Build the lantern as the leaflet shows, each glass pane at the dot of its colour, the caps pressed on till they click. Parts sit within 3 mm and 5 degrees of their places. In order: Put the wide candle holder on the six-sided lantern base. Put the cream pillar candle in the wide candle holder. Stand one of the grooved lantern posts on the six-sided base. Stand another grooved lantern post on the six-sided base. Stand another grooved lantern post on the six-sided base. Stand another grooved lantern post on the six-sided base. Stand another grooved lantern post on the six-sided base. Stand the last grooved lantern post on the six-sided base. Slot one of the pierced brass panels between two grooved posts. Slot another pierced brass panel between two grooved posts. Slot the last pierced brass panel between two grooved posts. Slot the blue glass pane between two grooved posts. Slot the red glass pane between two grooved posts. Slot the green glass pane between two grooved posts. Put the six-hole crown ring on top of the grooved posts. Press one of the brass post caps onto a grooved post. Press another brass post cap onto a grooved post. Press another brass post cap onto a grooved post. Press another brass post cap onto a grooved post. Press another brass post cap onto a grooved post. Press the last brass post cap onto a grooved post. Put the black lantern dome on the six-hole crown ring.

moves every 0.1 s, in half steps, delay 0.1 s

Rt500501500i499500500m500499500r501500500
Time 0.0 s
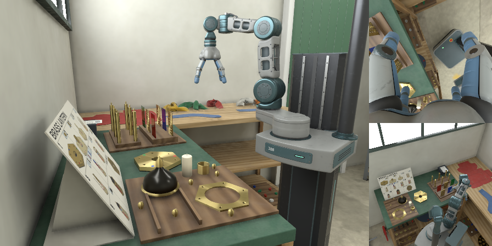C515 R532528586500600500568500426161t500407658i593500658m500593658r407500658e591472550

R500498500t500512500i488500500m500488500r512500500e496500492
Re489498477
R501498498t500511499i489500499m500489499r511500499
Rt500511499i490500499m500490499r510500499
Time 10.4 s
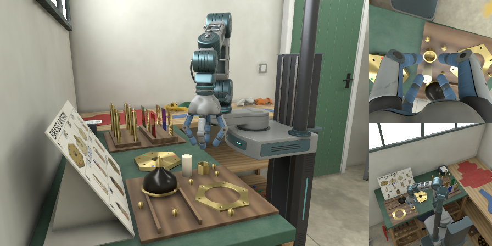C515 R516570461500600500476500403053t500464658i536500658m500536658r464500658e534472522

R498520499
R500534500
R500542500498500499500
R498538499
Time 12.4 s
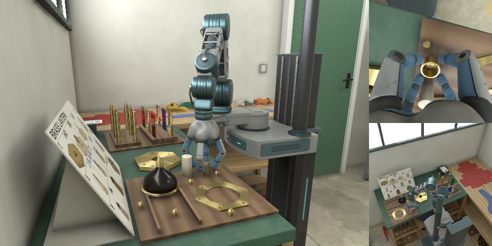C515 R515590461500600500475500403045t500469658i533500658m500533658r467500658e531475510

Ri494500500m500494500r506500500
Rt500504498i495500498m500495498r505500498
Rt500512496i486500494m500485494r514500494
Rt500518492i477500488m500476488r524500488
Rt500518492i475500488m500474487r525500488
Rt500517492i477500488r524500488
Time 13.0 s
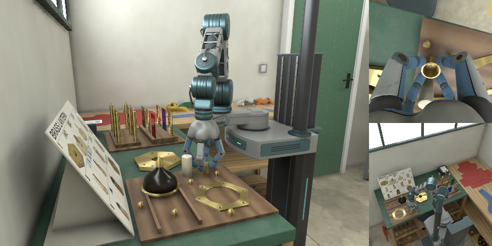C515 R515591461500600500475500403036t500474657i527500657m500529657r472500657e531475510

R500498500i477500489
Rt500516493m500475488
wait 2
R500488500
R499474502
R495450507
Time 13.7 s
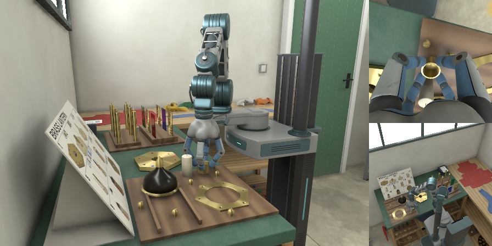C515 R515589461500600500475500403036t500474657i527500657m500529657r472500657e531474510

R492434512
R484432522500498500500
R475442529
R460458535
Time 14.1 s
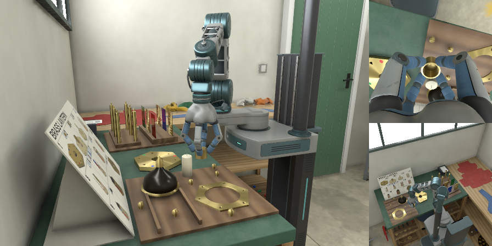C515 R512575465500600500476500403036t500474657i527500657m500529657r472500657e533472523

R447474537
R431492542
R419506546
R412518548
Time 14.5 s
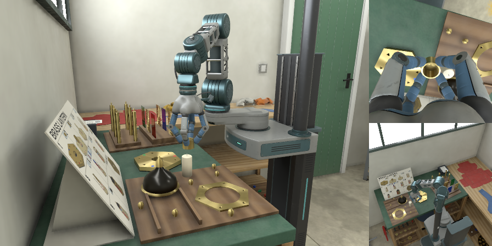C515 R500572473500600500476500403036t500474657i527500657m500529657r472500657e532472528

R412528548
R416536547
R420540547
R433540540
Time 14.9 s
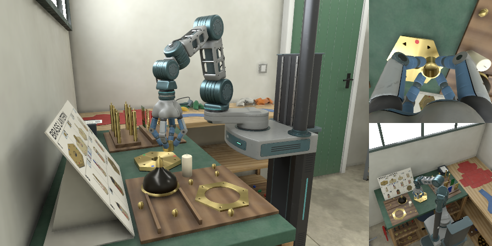C515 R480579484500600500476500403036t500474657i527500657m500529657r472500657e522474527

R449538531500502500500
R471530517
R487520508
R497510503
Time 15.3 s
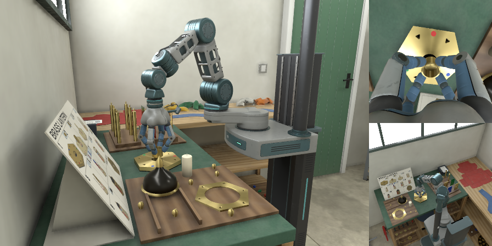C515 R473586489501600500475501403036t500474657i527500657m500529657r472500657e516477525

hold
R500500500499500502500
hold
R502498501
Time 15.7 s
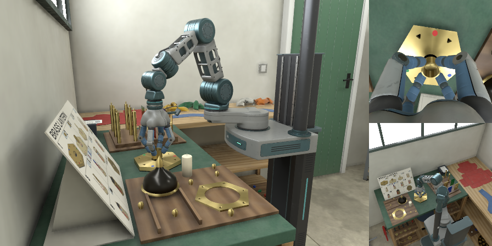C515 R472587489500600500475500403036t500474657i527500657m500529657r472500657e516477525

Ri477499489m500474487r523499488
R502502501
R501506503499500502500
R501508503
R502508501
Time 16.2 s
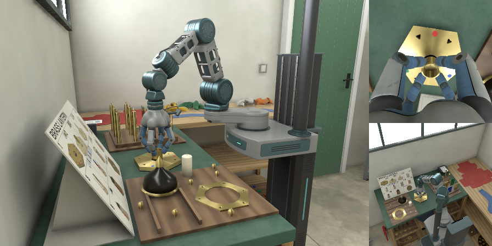C515 R473587489499600500475500403036t500474657i527500657m500529657r472500657e516477525

R501510498
R500512500
R500510500
R500510500
